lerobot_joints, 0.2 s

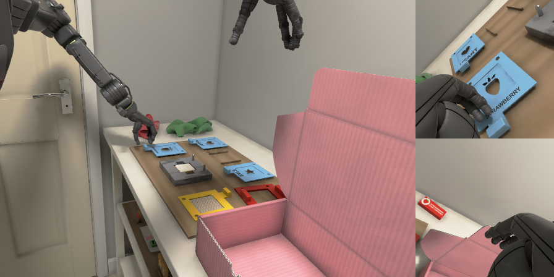R joints 124 14 -110 87 88 -69 74, 575 8 1271, 0 0 -100, 100 0 0, 81, tips 13 -10 103, 18 89 104, 3 90 105, -11 90 102, -24 88 86. L joints 59 96 -108 111 12 -27 91, 348 493 909, -1 0 -100, -95 -32 1, 31, tips 13 -17 104, 18 -61 105, 3 -62 105, -11 -62 102, -23 -63 92. Torso joints 849. Base. Camera 405 -477 1262, 17 93 -33, 99 -15 7
{"right_j1.pos": 123.6, "right_j2.pos": 14.3, "right_j3.pos": -109.9, "right_j4.pos": 86.9, "right_j5.pos": 87.7, "right_j6.pos": -69.2, "right_j7.pos": 73.6, "right_grip.pos": 100, "right_thumb_x.pos": 12.5, "right_thumb_y.pos": -10.4, "right_thumb_z.pos": 103.3, "right_index_x.pos": 17.7, "right_index_y.pos": 89.0, "right_index_z.pos": 104.3, "right_middle_x.pos": 3.3, "right_middle_y.pos": 89.6, "right_middle_z.pos": 105.3, "right_ring_x.pos": -10.5, "right_ring_y.pos": 89.9, "right_ring_z.pos": 102.2, "right_little_x.pos": -23.7, "right_little_y.pos": 87.8, "right_little_z.pos": 85.8, "left_j1.pos": 58.7, "left_j2.pos": 96.3, "left_j3.pos": -107.6, "left_j4.pos": 110.8, "left_j5.pos": 11.9, "left_j6.pos": -26.8, "left_j7.pos": 91.3, "left_grip.pos": 39, "left_thumb_x.pos": 12.5, "left_thumb_y.pos": -17.4, "left_thumb_z.pos": 104.5, "left_index_x.pos": 17.7, "left_index_y.pos": -61.1, "left_index_z.pos": 105.2, "left_middle_x.pos": 3.2, "left_middle_y.pos": -61.6, "left_middle_z.pos": 105.2, "left_ring_x.pos": -10.7, "left_ring_y.pos": -62.3, "left_ring_z.pos": 102.4, "left_little_x.pos": -23.5, "left_little_y.pos": -63.4, "left_little_z.pos": 91.9, "t1.pos": 849.0, "forward.pos": 0.0, "left.pos": 0.0, "turn_left.pos": 0.0}

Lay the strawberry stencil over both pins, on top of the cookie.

{"right_j1.pos": 123.6, "right_j2.pos": 14.3, "right_j3.pos": -109.9, "right_j4.pos": 86.8, "right_j5.pos": 87.7, "right_j6.pos": -69.2, "right_j7.pos": 73.6, "right_grip.pos": 100, "right_thumb_x.pos": 12.5, "right_thumb_y.pos": -10.3, "right_thumb_z.pos": 103.3, "right_index_x.pos": 17.8, "right_index_y.pos": 89.0, "right_index_z.pos": 104.3, "right_middle_x.pos": 3.3, "right_middle_y.pos": 89.6, "right_middle_z.pos": 105.3, "right_ring_x.pos": -10.6, "right_ring_y.pos": 89.9, "right_ring_z.pos": 102.2, "right_little_x.pos": -23.7, "right_little_y.pos": 87.8, "right_little_z.pos": 85.8, "left_j1.pos": 58.6, "left_j2.pos": 96.0, "left_j3.pos": -108.1, "left_j4.pos": 110.5, "left_j5.pos": 10.9, "left_j6.pos": -26.7, "left_j7.pos": 92.3, "left_grip.pos": 39, "left_thumb_x.pos": 12.6, "left_thumb_y.pos": -16.8, "left_thumb_z.pos": 104.7, "left_index_x.pos": 17.7, "left_index_y.pos": -61.2, "left_index_z.pos": 105.2, "left_middle_x.pos": 3.2, "left_middle_y.pos": -62.0, "left_middle_z.pos": 105.4, "left_ring_x.pos": -10.7, "left_ring_y.pos": -62.2, "left_ring_z.pos": 102.4, "left_little_x.pos": -23.4, "left_little_y.pos": -63.3, "left_little_z.pos": 91.9, "t1.pos": 849.0, "forward.pos": 0.0, "left.pos": 0.0, "turn_left.pos": 0.0}
